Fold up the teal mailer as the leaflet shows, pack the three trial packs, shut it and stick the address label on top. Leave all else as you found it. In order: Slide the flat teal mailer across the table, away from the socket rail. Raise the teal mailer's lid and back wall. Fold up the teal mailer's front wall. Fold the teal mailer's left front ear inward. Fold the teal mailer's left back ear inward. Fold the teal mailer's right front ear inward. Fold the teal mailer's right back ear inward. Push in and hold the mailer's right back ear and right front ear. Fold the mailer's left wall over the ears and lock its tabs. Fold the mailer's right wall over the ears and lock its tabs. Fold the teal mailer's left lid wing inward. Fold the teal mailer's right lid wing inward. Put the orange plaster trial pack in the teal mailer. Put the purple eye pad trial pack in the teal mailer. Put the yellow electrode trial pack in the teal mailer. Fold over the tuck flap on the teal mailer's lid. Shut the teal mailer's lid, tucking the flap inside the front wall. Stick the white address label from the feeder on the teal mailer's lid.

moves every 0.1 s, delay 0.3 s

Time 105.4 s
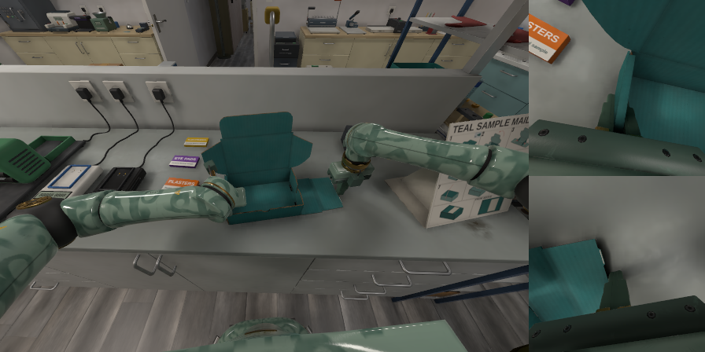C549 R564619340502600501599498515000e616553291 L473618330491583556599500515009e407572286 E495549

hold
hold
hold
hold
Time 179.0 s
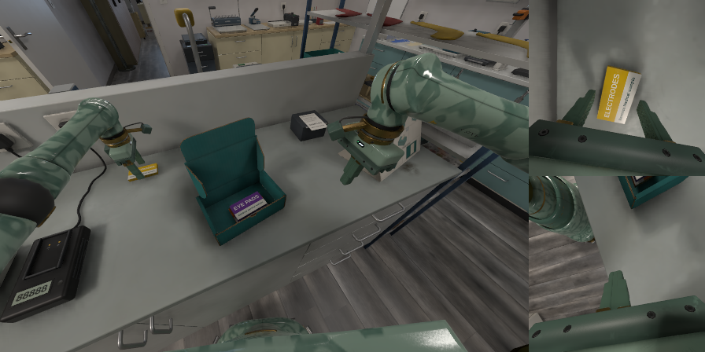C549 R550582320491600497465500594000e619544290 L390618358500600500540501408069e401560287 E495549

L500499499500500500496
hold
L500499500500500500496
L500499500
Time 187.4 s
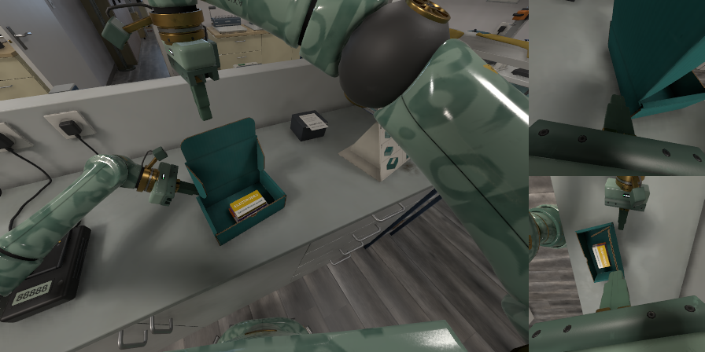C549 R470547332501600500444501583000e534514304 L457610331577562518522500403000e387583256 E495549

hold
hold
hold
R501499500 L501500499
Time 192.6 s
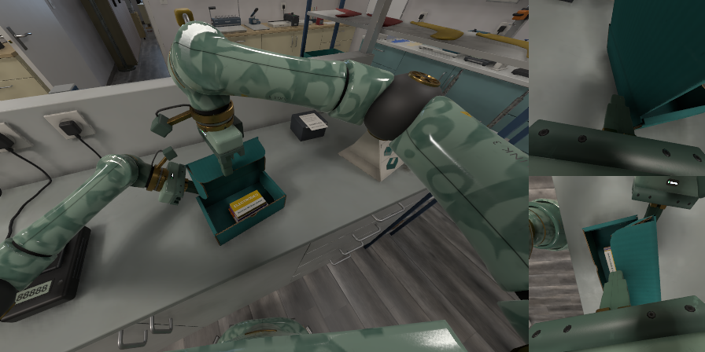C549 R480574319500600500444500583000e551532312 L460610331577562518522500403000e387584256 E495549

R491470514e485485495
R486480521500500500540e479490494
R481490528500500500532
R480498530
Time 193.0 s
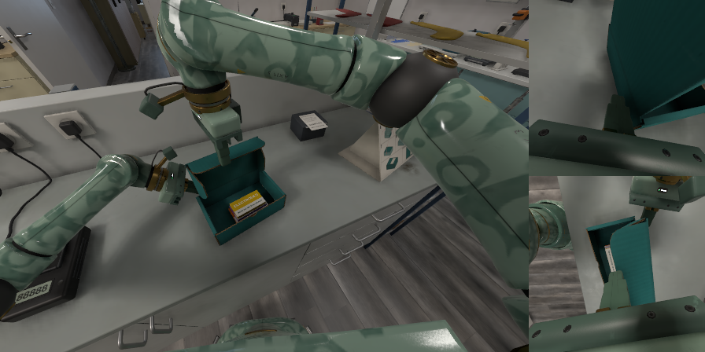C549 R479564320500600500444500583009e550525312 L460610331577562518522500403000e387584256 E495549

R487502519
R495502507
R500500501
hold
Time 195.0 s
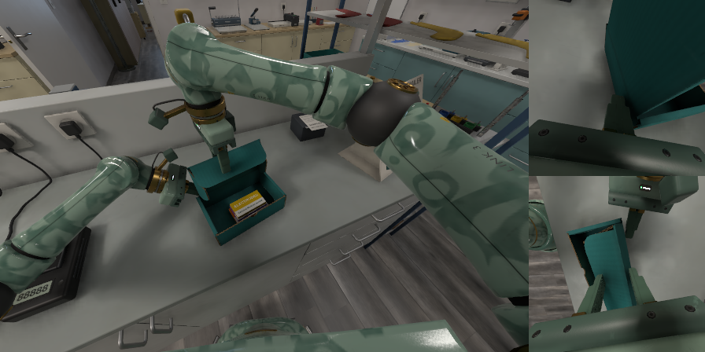C549 R477576324499600502444498583040e550535312 L461611330577562518522500403000e387584256 E495549

R509523487515500510500e525531500
R507521490515500510500
R505520492514500509500
R504519493513500508503
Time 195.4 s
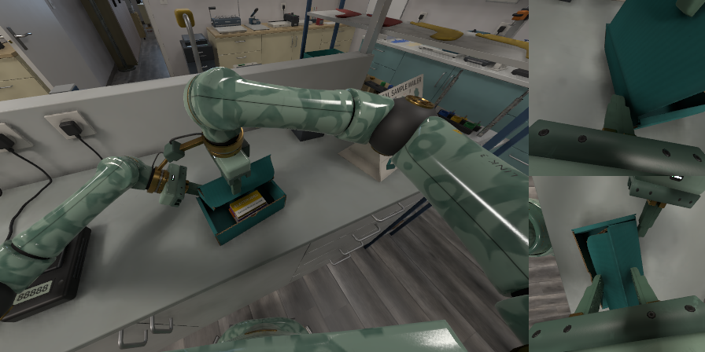C549 R481583317490598515445482582045e558542313 L461611330577562518522500403000e387584256 E495549

R503517494512500508500
R503515494510499507496
R504513493509499506500
R504511493508500505500
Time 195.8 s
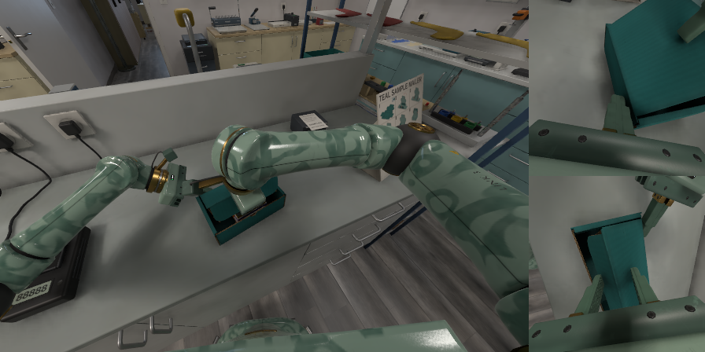C549 R484591313477591535449458575049e566553312 L461610330577562518522500403000e387584256 E495549

R503506495
R501502498501500501500
hold
hold
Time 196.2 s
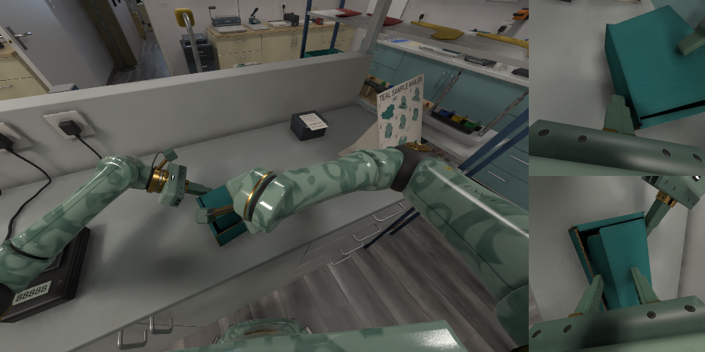C549 R485597311468582548454442568046e571562309 L461610330577562518522500403000e387584255 E495549

hold
hold
hold
hold
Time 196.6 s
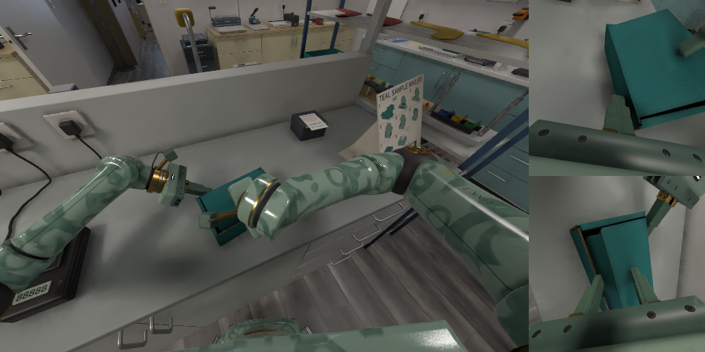C549 R485597311468581548454442567046e571562309 L461610330577562518522500403000e387584255 E495549

L499500500
hold
hold
hold
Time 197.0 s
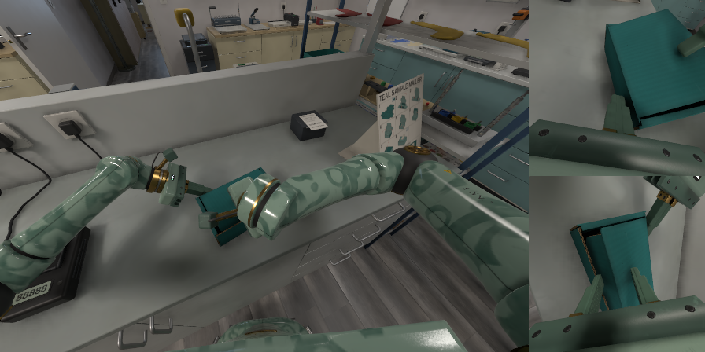C549 R485597311468581548454442567046e571562309 L461610330577562518522500403000e387584256 E495549

hold
hold
hold
hold
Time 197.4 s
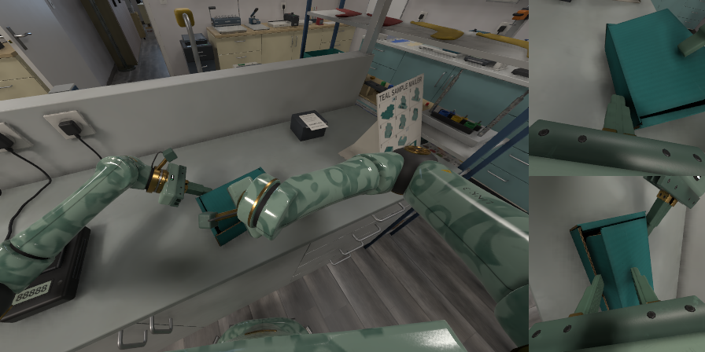C549 R485597311468581548454442567046e571562309 L461610330577562518522500403000e387584255 E495549

hold
hold
R502501497493500495509
R504502494486500490526
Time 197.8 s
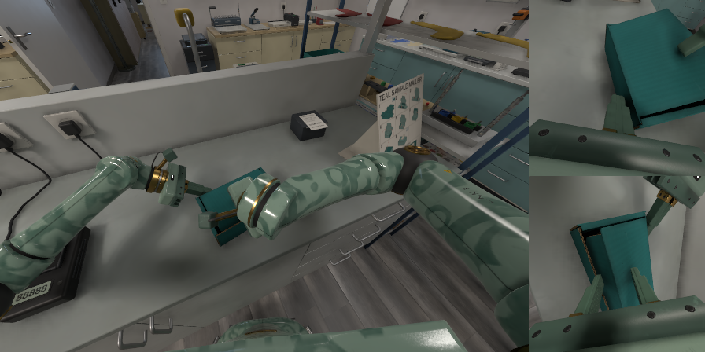C549 R485597311468581548454442567046e571562309 L461610330577562518522500403000e387584255 E495549

R505502492483500489500
R506504490484500490504
R506508490488500492500
R505511493492500495500e497506498
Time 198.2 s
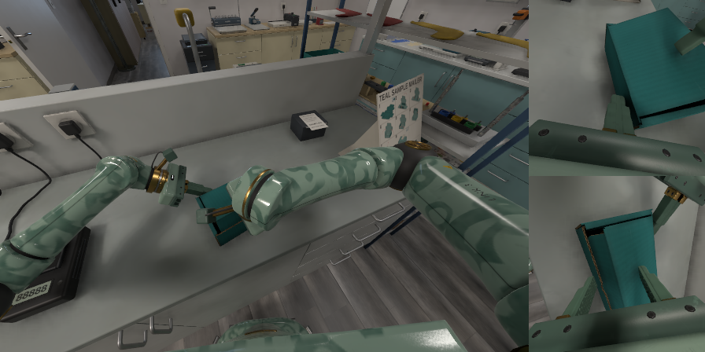C549 R487598309476590537450456574072e569557311 L461610330577562518522500403000e387584255 E495549

R503513496496500497500e500510497
R502512498e500510497 L500499500
R501510499e501508498 L497499504
R501508499 L495500508
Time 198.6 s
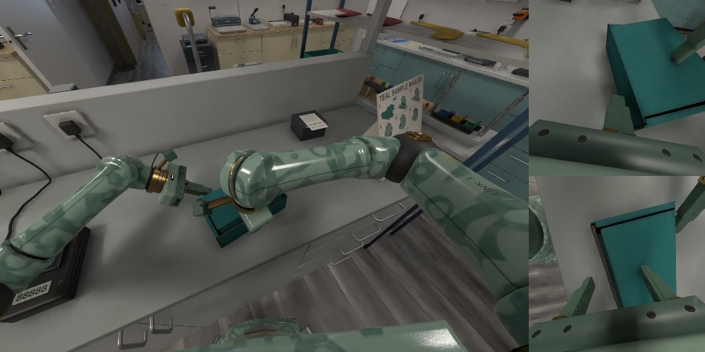C549 R488601306484596523446472579076e567556311 L461610330577562518522500403000e387584255 E495549

L496499506
hold
hold
hold
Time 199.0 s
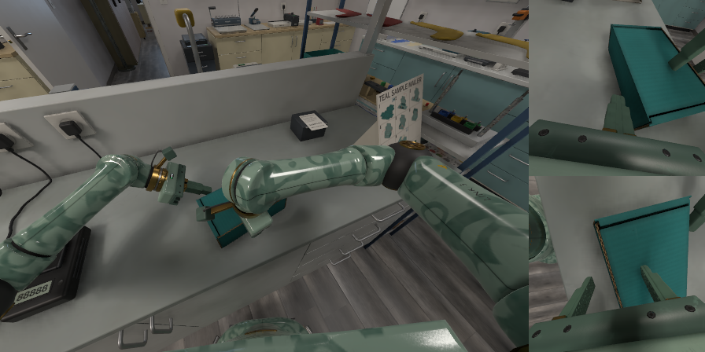C549 R489605306485596523446473580076e568560310 L459611332577562518522500403000e387584256 E495549

hold
hold
hold
hold
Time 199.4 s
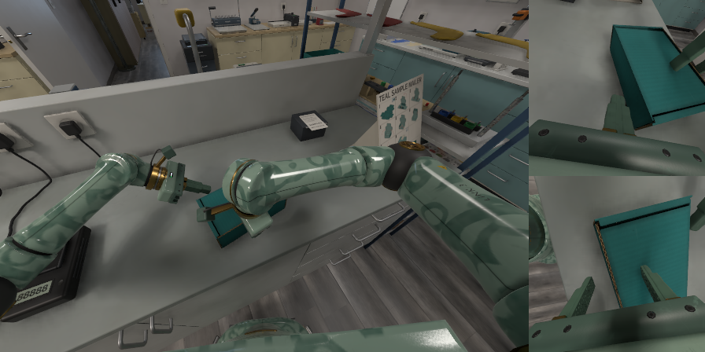C549 R489605306485596523446473580076e568560310 L459610332577562518522500403000e388583257 E495549

hold
hold
R500495499e500482502 L500494500e500495500
R500487499e501463502 L501485500e500485499
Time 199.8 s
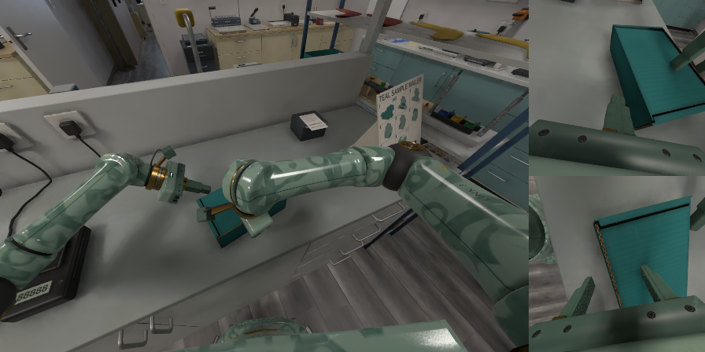C549 R489605306485596523446473580076e568560310 L459610332577562518522500403000e388583257 E495549

R500477500e501452500 L500477499e500476499
R501472499e501450498 L500472498e500473499
R501473499e501454497 L500473499e501474499
R500476500e500461496 L500477500e502476499
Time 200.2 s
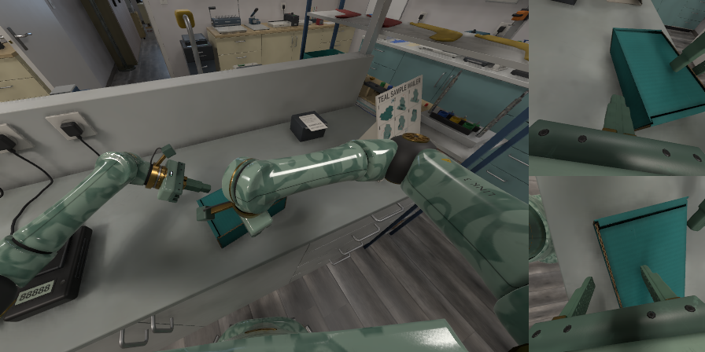C549 R489605306485596523446473580076e567555311 L459610333577562518522500403000e387583257 E495549

R500479500e500467496 L500480500e502477499
R500480500e500469496 L500480500e502478499
R500480500e500468496 L500480500e503479499
R500484500e499471496 L501485500e504481498
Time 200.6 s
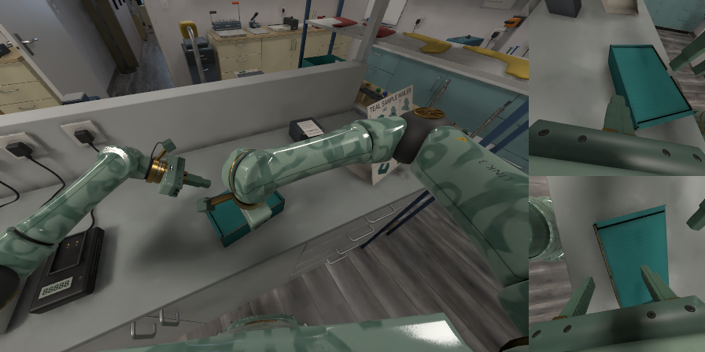C549 R488604310486596523446473580076e567545314 L459608336577562518522500403000e387581261 E495549

R500491500e499478497 L500492500e504487498
Re500489499 L500499499e502495499
hold
hold
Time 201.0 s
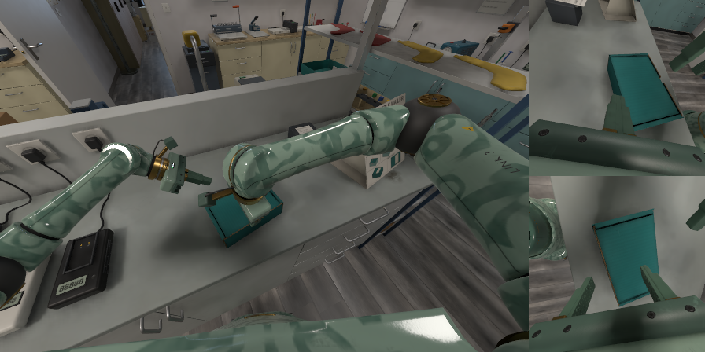C549 R488605313486596523446473580076e567540315 L458609339577562518522500403000e388581263 E495549

hold
R500499499
hold
L500499500
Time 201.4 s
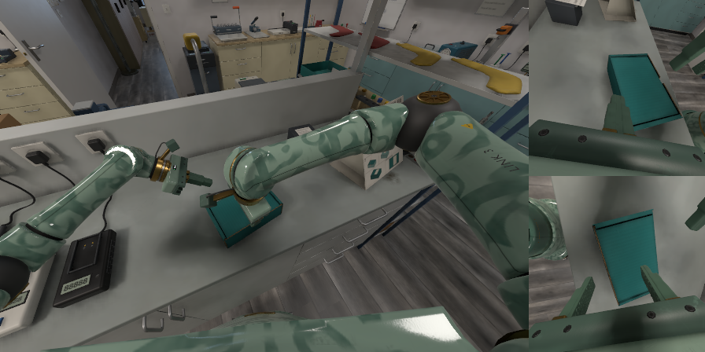C549 R488606313486596522446473580076e566539315 L458611340577562518522500403000e389582263 E495549

hold
hold
hold
hold
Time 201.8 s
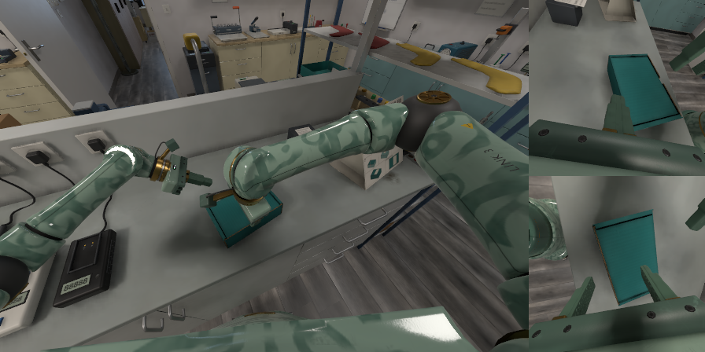C549 R488606313486596523446473580076e566539315 L458611340577562518522500403000e389582263 E495549

hold
hold
hold
hold
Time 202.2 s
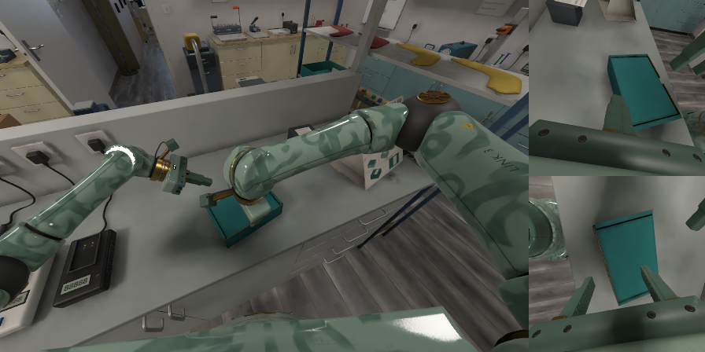C549 R488606313486596523446473580076e566539315 L458611340577562518522500403000e389582263 E495549

hold
hold
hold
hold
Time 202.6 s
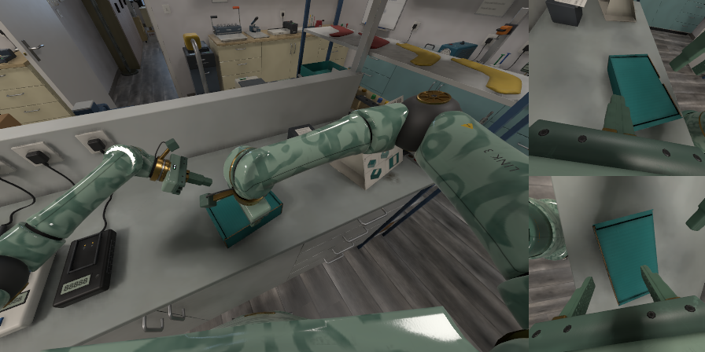C549 R488606313486596523446473580076e566539315 L458611340577562518522500403000e389582263 E495549

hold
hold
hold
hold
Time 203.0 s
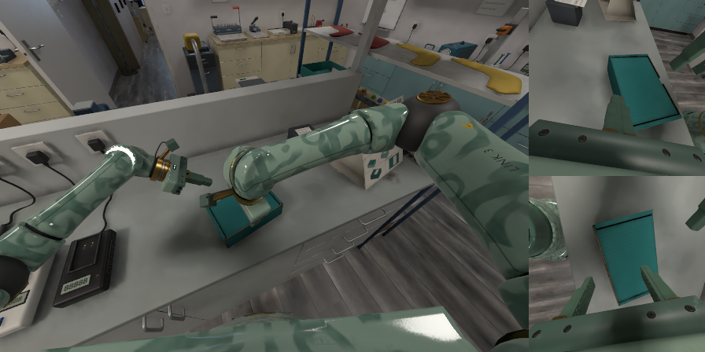C549 R488606313486596523446473580076e566539315 L458611340577562518522500403000e389582263 E495549

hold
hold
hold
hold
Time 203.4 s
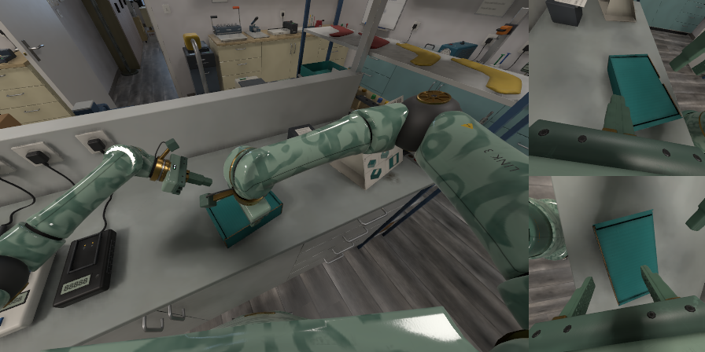C549 R488606313486596523446473580076e566539315 L458611340577562518522500403000e389582263 E495549

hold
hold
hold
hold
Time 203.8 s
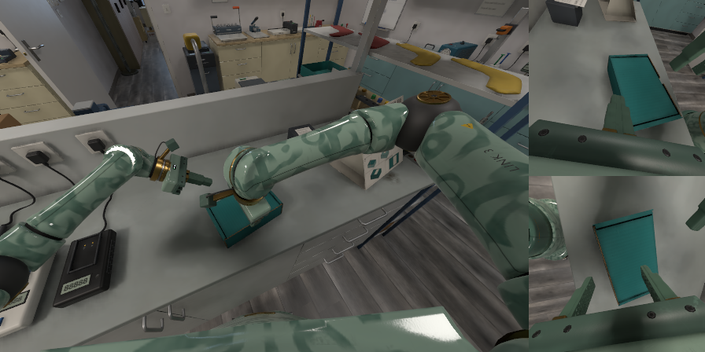C549 R488606313486596523446473580076e566539315 L458611340577562518522500403000e389582263 E495549

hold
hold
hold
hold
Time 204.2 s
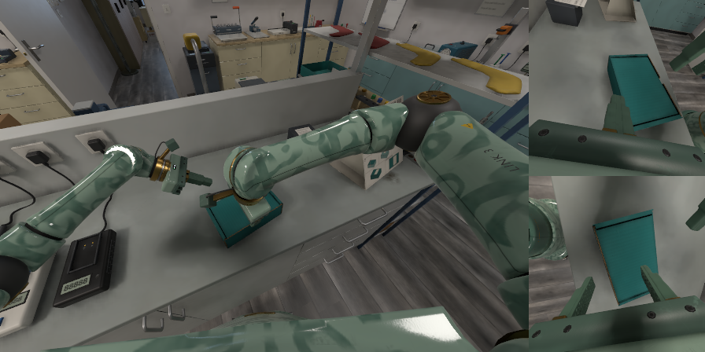C549 R488606313486596523446473580076e566539315 L458611340577562518522500403000e389582263 E495549

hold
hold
R504503515511506503495 L497500494497497506500
R508506533523511505490 L493500487494494513500
